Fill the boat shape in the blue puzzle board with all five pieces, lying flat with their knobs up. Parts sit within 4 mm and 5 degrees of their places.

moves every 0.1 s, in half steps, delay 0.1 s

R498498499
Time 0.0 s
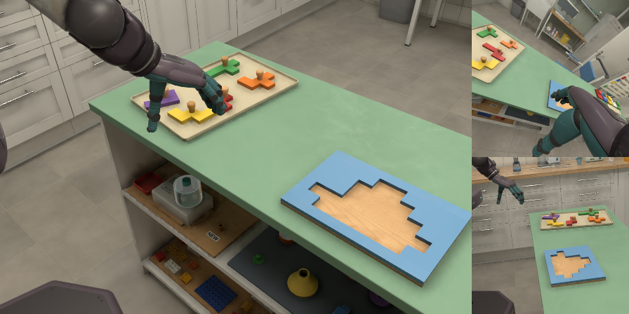C538 R473608417500600500584500554096t515488623i521606624m504606625r487607622l472604602e383502413

B503496500
B512488500
B524476500
R508504498 B533467500
B537463501
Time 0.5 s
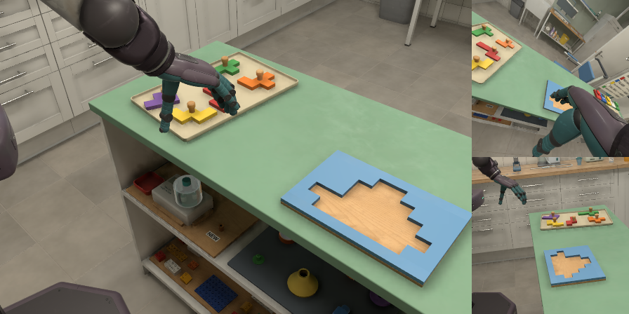C538 R485607414500600500584500554096t515488623i521606624m504606625r487607622l472604602e396502410

B535464501
B529470500
B520479500
B509491500
hold
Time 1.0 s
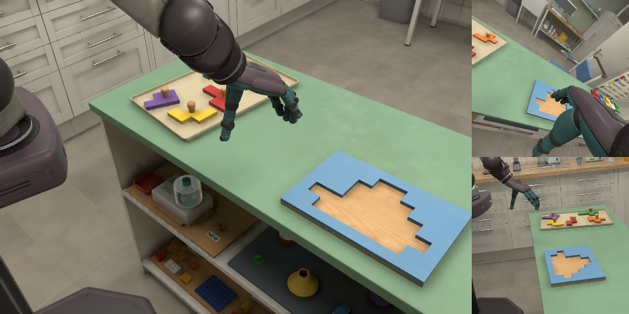C538 R505608409499600500584500554096t515488623i521606624m504606625r487607622l472604602e414502406

hold
B501499500
Ri501500500r500494501l500499500
Ri502500500m501500500r500467498l502482507
Rm502500500r502439474l505451500
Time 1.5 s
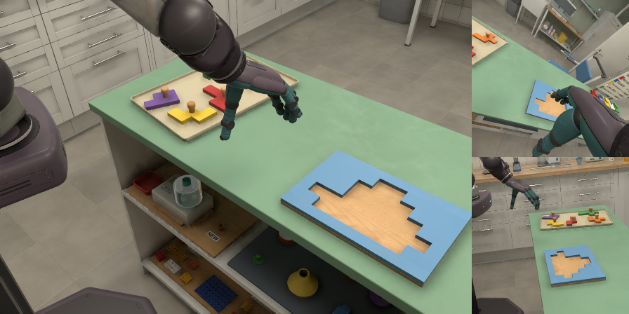C538 R505608410500600500584500554096t515488623i522605624m504606625r487594623l472599605e415502406

Ri502500500m502500500r502446453l507438474
Rr504472453l505458454
Rl503485462
Rr500499492l500501483
Rr500500498l500501494
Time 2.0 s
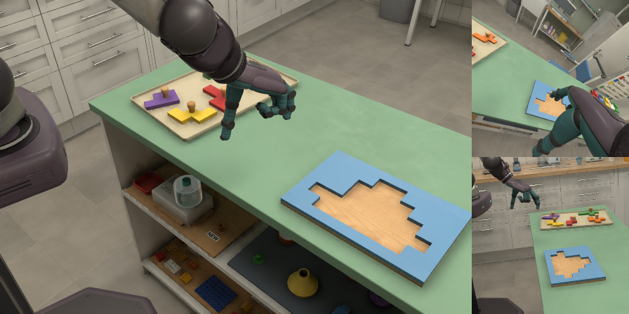C538 R504608410500600500584500554096t515488623i524605624m506606625r490540570l478538563e415502406

R495504505500496500500t500510501i500486501m500489500r500500496l501501496
R490512519500490500500t500512501i500485501m500488500
R481522538500478500500t500514501i500488500m500488500
R472532563500466500500t500512500i500489500m500488500
R461538584500454500500t500512500i500488500m500488500
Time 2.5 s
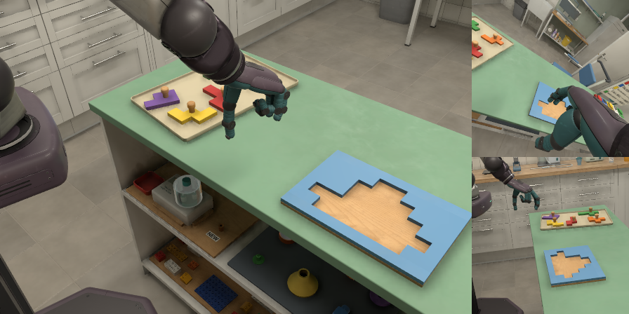C538 R502611415500600500578500563071t515504625i524588625m506591625r490540567l479539559e416503406

R453542602500444500500t500512500i500488500m500488500
R448542614500438500500t500511500i500488500m500488500
R447542618500436500500t500510500i500495500m500488500
R447542620502436500500t500509500i500494500m500495500
R447542618502436500500t500503500m500495500
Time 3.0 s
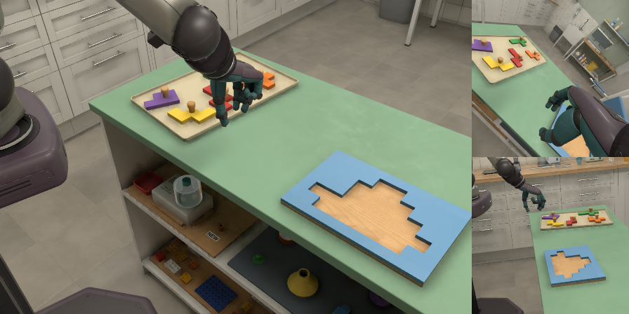C538 R492620439500600499543501590037t515520625i524572626m506573625r490540567l479539559e422505406

R445542619502434500500t500503500
R445542619500434500500t500502499i500498499m500497499
R445542619500434500500t501511498i499494499m500495498r500501498l500500499
R447542618500436500500t500502500i500499500m500498500r500501499l500500501
R447542618502436500500t500506499i499497500m500497500r500501498l500500499
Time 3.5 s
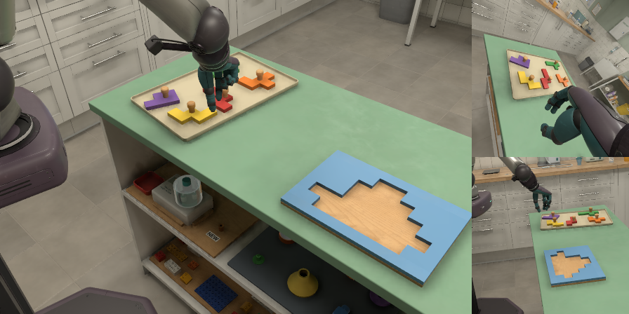C538 R481630465500600499496501600023t516528623i523566625m506567624r490540565l479539559e435511411

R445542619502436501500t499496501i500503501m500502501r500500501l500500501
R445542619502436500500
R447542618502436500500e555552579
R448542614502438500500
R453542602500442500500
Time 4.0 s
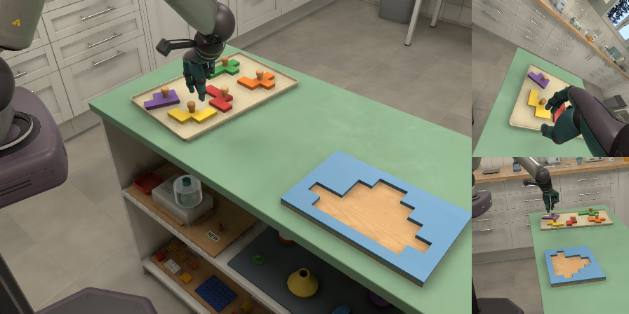C538 R471638488500600500454500589029t515525624i523569626m506569625r490540566l479539560e446519421

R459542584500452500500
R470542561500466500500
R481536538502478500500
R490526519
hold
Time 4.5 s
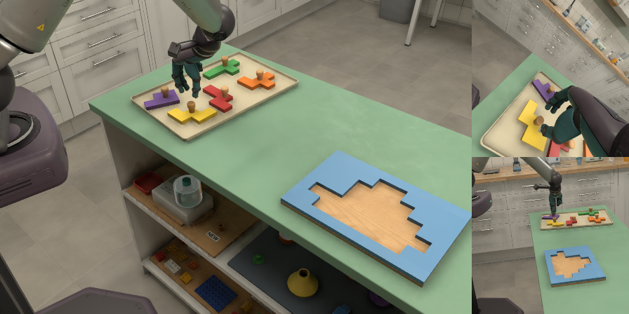C538 R464647503500600500430500571029t515525624i523569626m506569625r490540566l479539560e453530437

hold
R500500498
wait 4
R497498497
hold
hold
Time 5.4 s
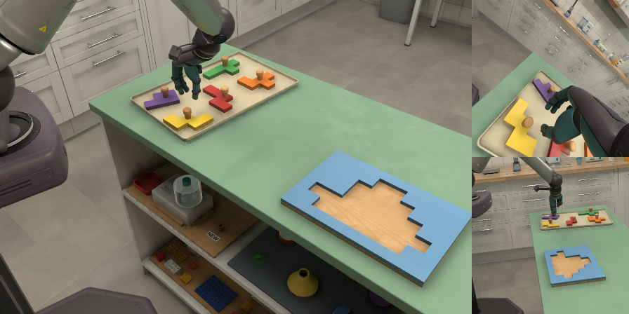C538 R463648504500600500430500571029t515525624i523569626m506569625r490540566l479539560e454531437

R499498496
hold
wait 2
R492498467
R487500439498500500500
R487500441
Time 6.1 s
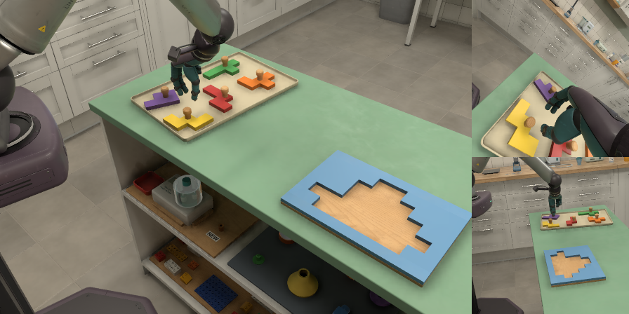C538 R462648499500600500430500571029t515525624i523569626m506569625r490540566l479539560e453529434

R493502465
hold
hold
hold
hold
R500510500
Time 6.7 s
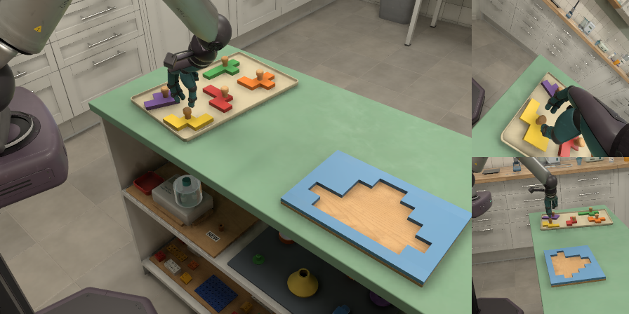C538 R462649495500600500430500571029t515525624i523569626m506569625r490540566l479539560e453528432

R500522500
R500534500
R498536500t500506500i500493500m500495500
R498530499
R498520499i500493499m500495500
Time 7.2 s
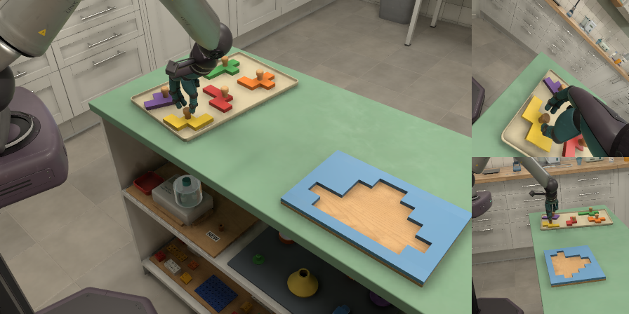C538 R462655495500600499430500571021t515529624i523564626m506565625r490540566l479539560e457533433

R500510498t500504500i500493499m500495500
Rt500504500i500499500m500495500
Rt500501500m500499500
Rt501506498i499498499m500499499r500500499l500500499
Rt501510497i499495498m500497498r500500497l501500497
R498498499t501508497
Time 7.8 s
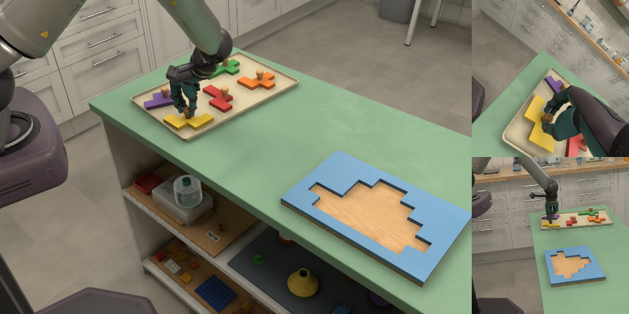C538 R462656495500600500430500571016t515531624i523561625m506563625r490540566l478539559e457534433

R498490499t501508498m500496499r500500497l501501497
R498476499r500500497
R500458498r500500497l500500498
R500444498t500509498m500496498r500500497l500500498
R500436498r500500497l500500498e467460492
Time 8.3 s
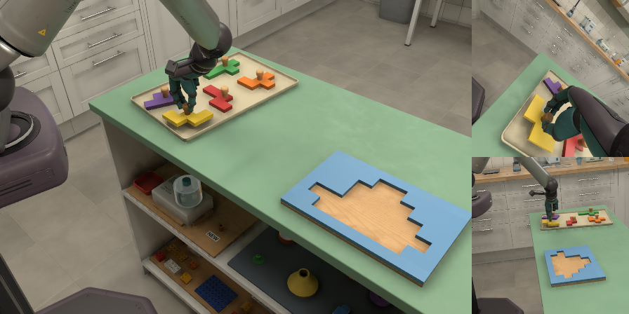C538 R462652495500600500430500571015t515531624i523560625m506562625r490540561l479540555e456532433

R500440498i500495499m500495498l500501498e467462492
R500458498r500501497l500501498e476474496
Rl500501498e489488499
hold
Rr500501499l500501499
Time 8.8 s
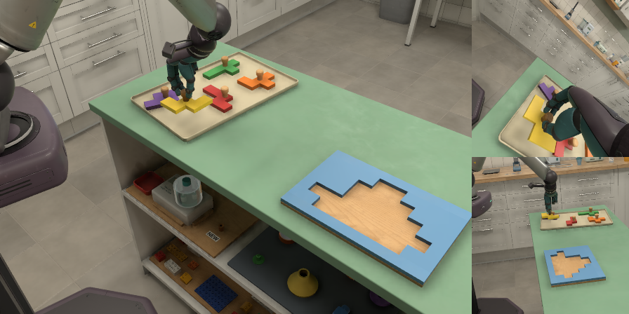C538 R462643495500600500430500571015t515531624i524559625m506562625r490541557l478541551e450525431

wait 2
R508484492502510500500t501510497r499502499
R522474482500520500500
R541474467500538500500
R559486454500550500500
R574494442500564500500
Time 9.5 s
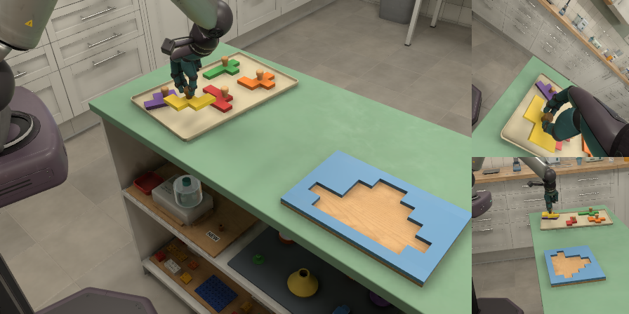C538 R466640492500600500441500581014t515532624i524560625m506562625r490543556l478542551e448522426

R585498436500572500500
R588498433500578500500
R590498432500578500500e491490463
R590498432500580500500e492490467
R590500432500578500500t502510498e493494473
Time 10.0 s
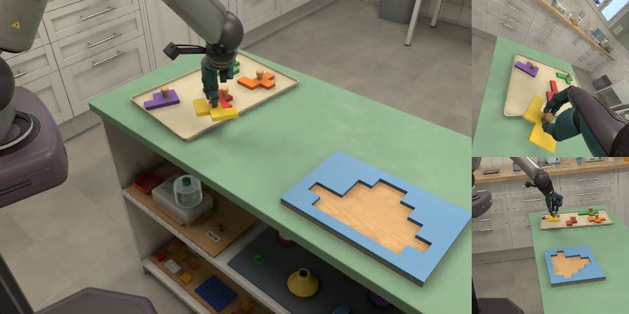C538 R485639479499600500491500600014t515532624i524560625m506562625r490543556l478542551e447519417

R590500432500578500500t502510497i498495498e496494474
R590500430500578498500t502511497m500494498e497496480
R588498433500580498500t501511497e497498486
R588498433500580498500e499500494
R588498433500580500500
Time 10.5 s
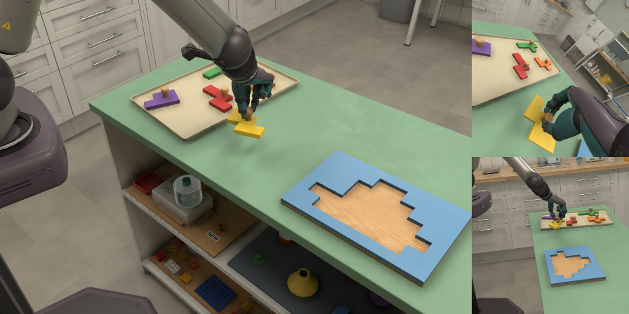C538 R504639465499600500548500588014t515532624i523560625m506562625r490543556l478542551e446519413

R590498432500578500500
R591498434500578498500
R589498435500578498500
R589498435500580498500
R589498435500580500500
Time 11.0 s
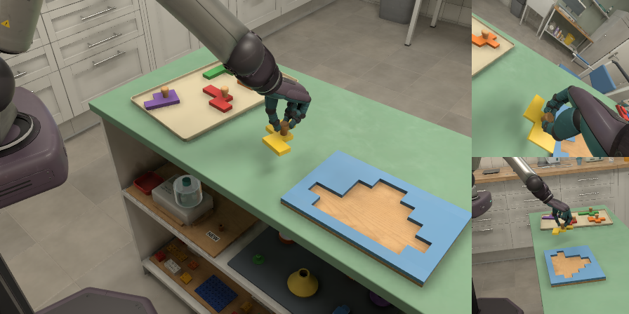C538 R522640452499600501586501551014t515532624i523560625m506562625r490543556l478542551e447520418

R591498436500578498500
R591496436500578498500
R591494436500578498500
R591494436498578499500
R592500438498578499500
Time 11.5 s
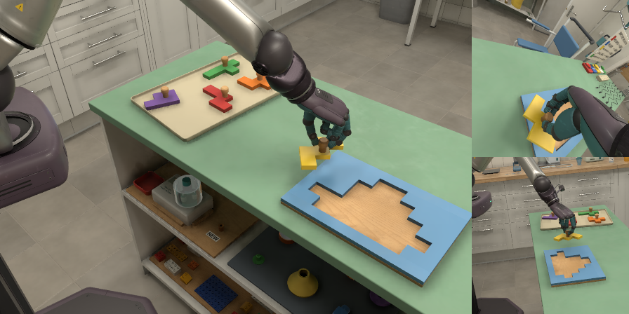C538 R544640436499600503599501489014t515532624i523560625m506562625r490543556l478542551e449537455

R590512440498578499500
R581530445498572499500
R570544450498564499500
R552546460498548499500
R534540471500534498500
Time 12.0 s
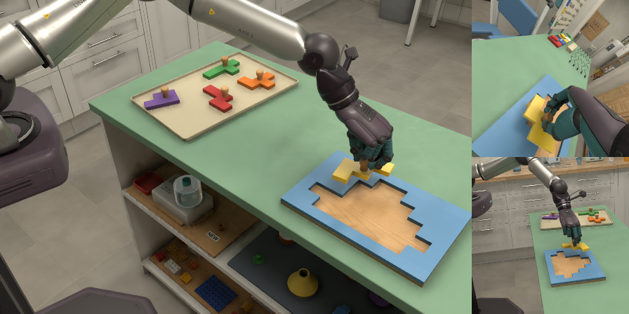C538 R562645424500600502580501440014t515532624i523560625m506562625r490543556l478542551e458570465

R518526483500520498500
R506514492
R501506498
R500502498
hold
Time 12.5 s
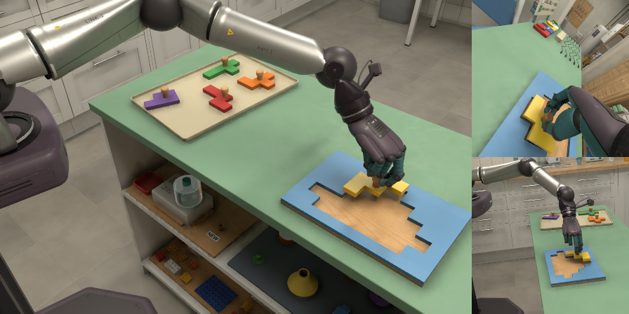C538 R565650421501600501572500431014t515532624i523560625m506562625r490543556l478542551e461576464

R498500499t500511497
hold
hold
hold
hold
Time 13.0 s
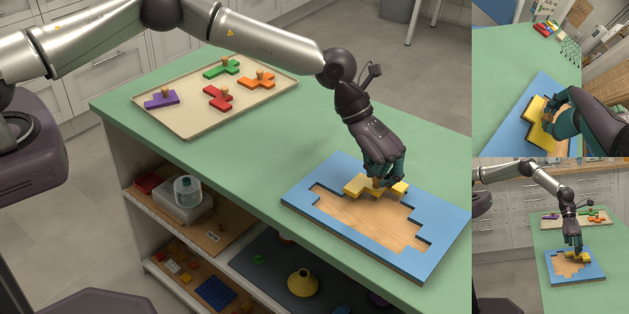C538 R565650421501600501572500431014t515532624i523560625m506562625r490543556l478542551e461576464

R498498500
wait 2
R500500500500498500500
R500504500498496500500
R500506500496494501500e502516501
R500508500
R500510500
R500510498
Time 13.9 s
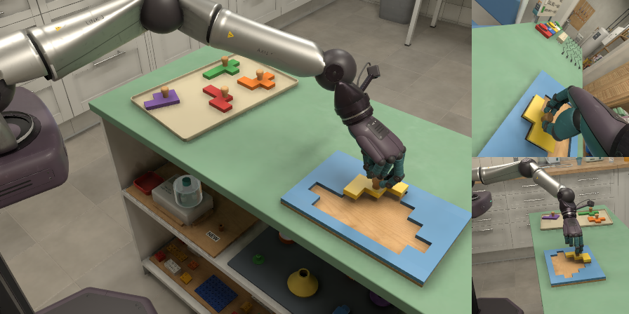C538 R566652421501600500574499433014t515532624i523560625m506562625r490543556l478542551e461578464

R500512498
R498512500502502500500
R498512500
R498510500500502500500
R498508500
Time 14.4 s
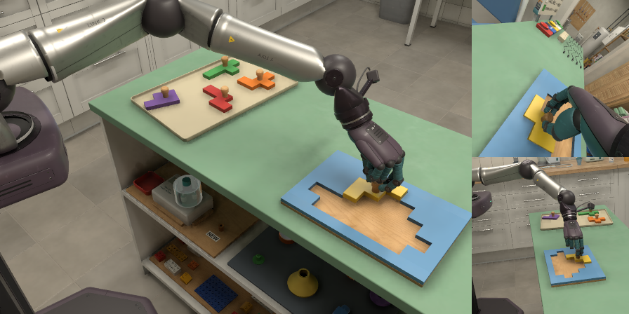C538 R566655422501600500574500433014t515532624i523560625m506562625r490543556l478542551e461580464

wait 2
Rt500509498i500496499m500495498
R500498498t500503499i500499500m500498499
Rt500499500i500501500m500501500
Rt500497500i499503500m500503500
R498496500t500496500i500505500m500505500
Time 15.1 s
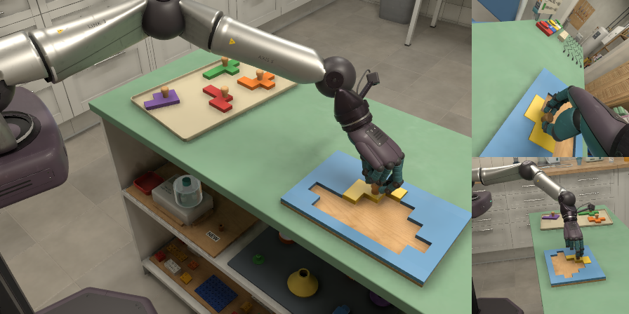C538 R566655422501600500574499432017t515530624i524561625m506563625r490543556l478542551e461580464

R498490499t500493500i500508500m500507500r500499502l500500502
R498476499t500495500m500504500r500498506l501498505
R496464501r500498504l501497505
R490454511500492500500t501500500r500498506l501498505
R477450524500482500500r500499505l500500503
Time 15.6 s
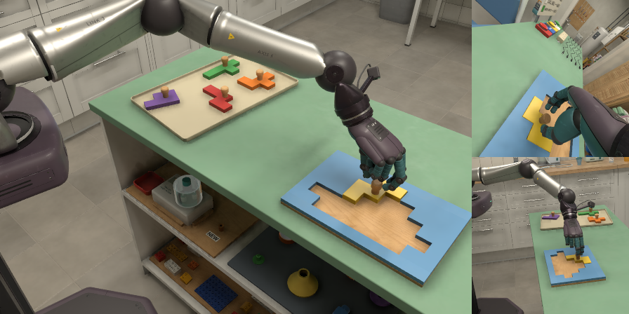C538 R565650422501600500574499433031t515524624i524569625m506570625r490541561l479539556e460577464

R460456545500466500500l500500502
R444466565500452500500l500500502e450410531
R430480583500440500500r500500501e443392520
R420492594500432500500e448376497
R415498599500428500500l501500500e456366466
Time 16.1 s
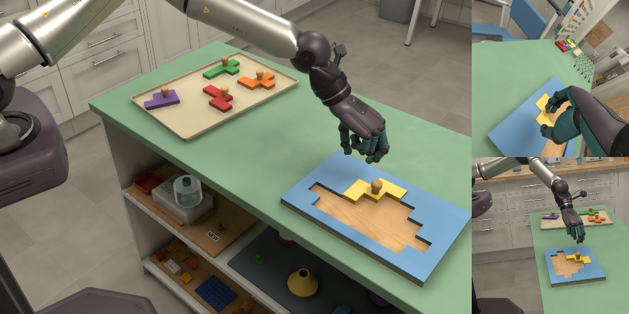C538 R554644436501600500593499463030t515524624i524569625m506570625r490540566l478539559e450556469

R414500602500426500500e470366435
R414500602499426502500e485376407
R415498604499424502500e496390386
R415496604500424500500e508412374
R415494606500424500500e514436375
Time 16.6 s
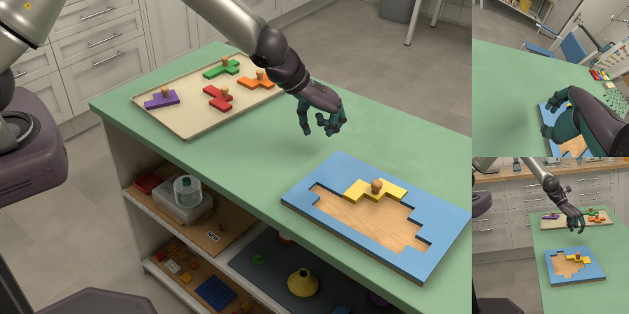C538 R536645459500600500599500517030t515524624i524569625m506570625r490540566l479539559e446530450

R415494604500424500500e520460388
R417494605502424500500e520478408
R416496603502424500500e519492434
R416498603502424501500e517502459
R416498603500424502500e514508482
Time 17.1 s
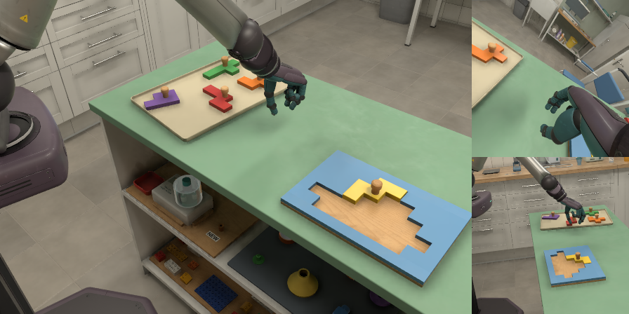C538 R520644479501600500578500562030t515524624i524569625m506570625r490540566l479539559e449525434

R415500604500424502500e511512501
R414500602500426502500e509514518
R414502602502426501500e507518529
R414500602502426501500e507522537
R416500601502426500500
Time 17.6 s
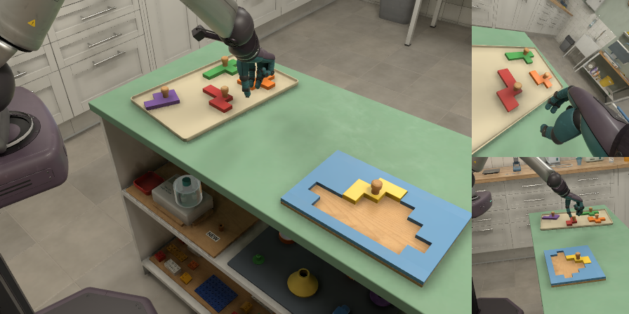C538 R502644501500600500533500594030t515524624i524569625m506570625r490540566l479539559e451527434

R422504592500432500500
R431512579500440500500
R447518561500454502500
R463522542500468502500
R481518521
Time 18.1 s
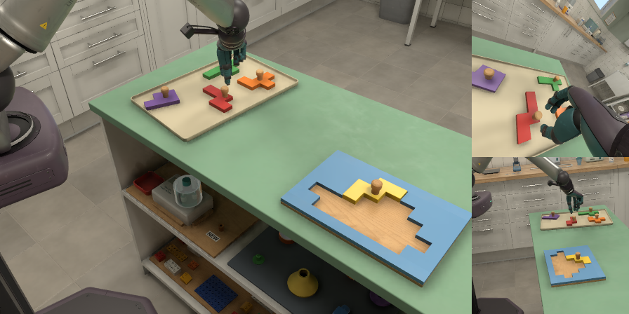C538 R486647520500600500487500599030t515524624i524569625m506570625r490540566l479539559e453534444

R492512508
R498504500502498500500
hold
hold
hold
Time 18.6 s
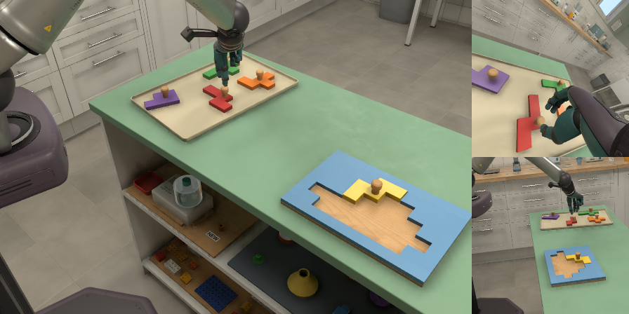C538 R485648522500600500483500599030t515524624i524569625m506570625r490540566l479539559e454536445

hold
hold
R499500496
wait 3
R499510496
R501522496
R501532496
R501536496t500505500i500495500m500495500
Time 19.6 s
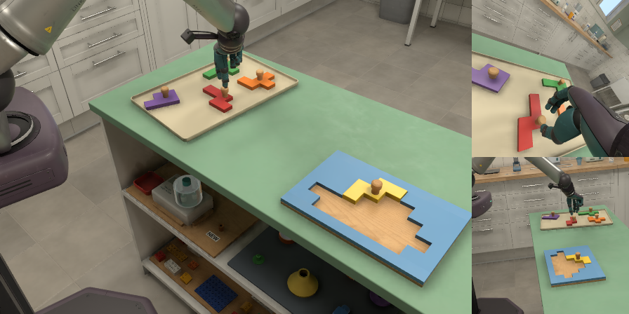C538 R486651521500600500483500599030t515524624i524569625m506570625r490540566l479539559e456538445

R499528496
R499520496t500505500i500495500m500495500
R500508498t500505500i500495500m500495500
R500504498i500495500m500495500
Rt500499500i500497500m500494500
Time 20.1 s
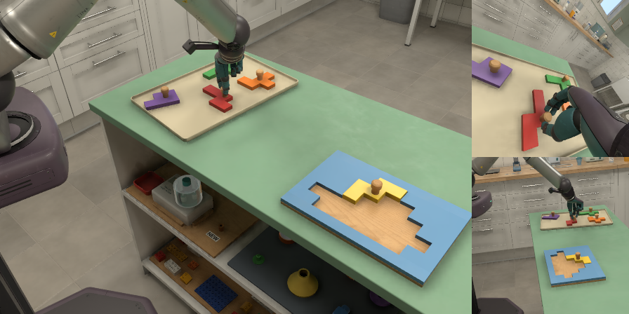C538 R486656521500600500483500599018t515530625i524563626m506563626r490540566l479539559e457540445

Rt500502499m500499499
Rt500508498i499497499m500498499r500500499
R500498498t501513496i499496498m500498498r500500497l500500497
R500488498t501512497m500496498
R500476498i499495498r500500497
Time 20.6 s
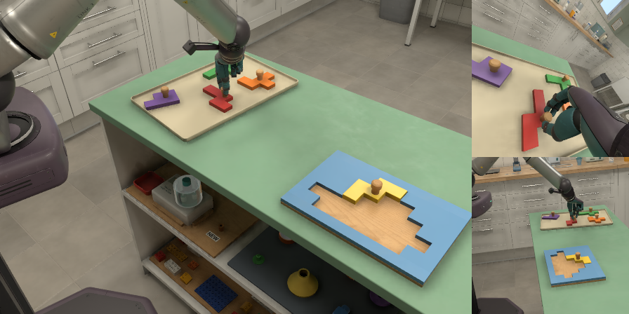C538 R486656521500600500483500599015t515531624i524562625m506561625r490540564l479539558e458541445

R498458499i499494498r500500497l501501498
R498442499l501501498
R500436498r500500497l501501498e467460502
R500440498l500500498e470464503
R498458499r500501497l500500498e478476503
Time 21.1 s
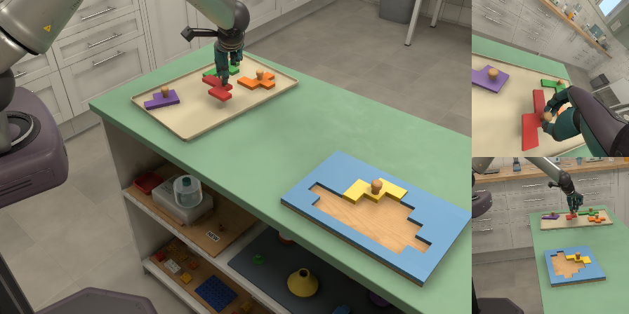C538 R486645521500600501483499599015t515531624i524562625m506561625r490540560l479541554e452533445

R500478498498500500500e490490500
Rr500501498l500501498e498498500
hold
hold
Rr500501499
R502492491500506500500
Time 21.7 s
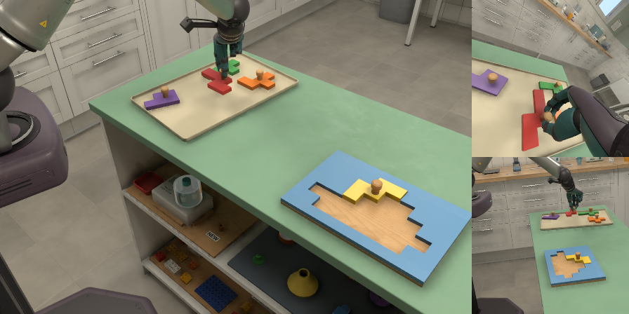C538 R486643521500600500483500599015t515531624i524562625m506561625r490541557l478541551e451532444

R505482480502514500500
R516476463502528500500
R523482445500542500500
R534490428500556500500
R539496416500568500500
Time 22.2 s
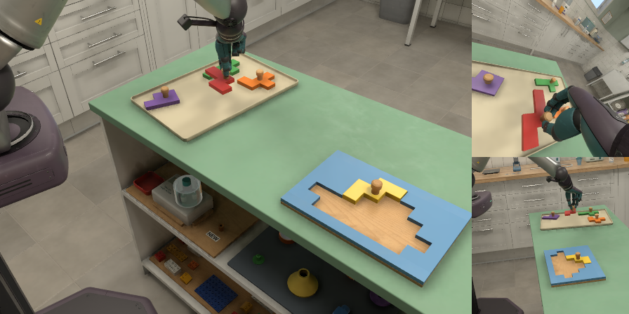C538 R488640516500600500497500600015t515531624i524562625m506561625r490542556l478541551e449528441

R543498407500574500500
R544498403500578500500t501511497i499493498m499495498r499501499
R544498403500578500500
R544498403500578500500
R544500403500578500500
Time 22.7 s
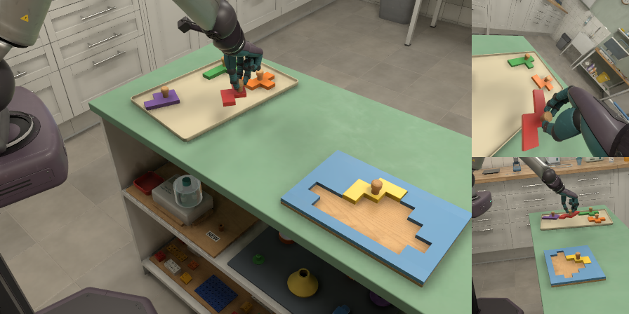C538 R498639495499600501554500584015t515532624i524562625m506560625r490543556l478541551e445520430

R544500403500578498500
R544500404500578498500
R544498404500578500500e470488536
R542498405500578500500e467492551
R544498404500578500500
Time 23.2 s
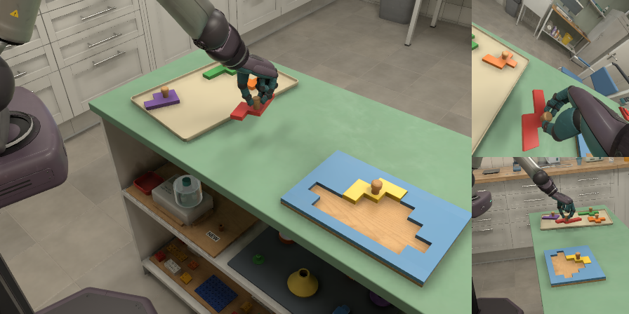C538 R508640475500600501592500540014t515532624i524562625m506560625r489543556l478541551e440517433

R542498405498578499500
R544500404498578499500
R542500403498578500500
R544500403500578500500
R544498404500578500500
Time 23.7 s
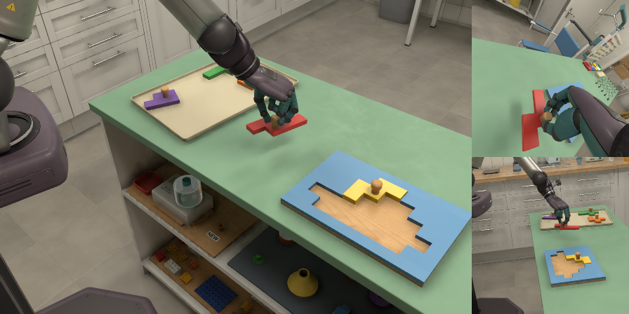C538 R518640455501600501599499483014t515532624i524562625m506560625r489543556l478541551e441518435

R542500405500578500500
R543498407500578500500
R542500405500578500500e540532494
R544498404498578500500e542536496
R544498404498578500500
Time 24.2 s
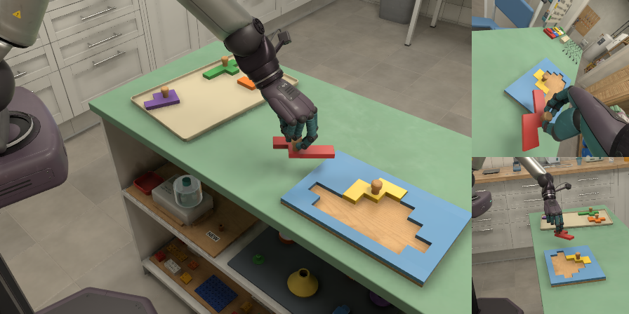C538 R527640437501600501577500436014t515532624i524562625m506560625r489543556l478541551e447522432

R542504411498574500500
R537514419500566498500
R529528433500554498500
R520538450500540498500
R513544468500524500500
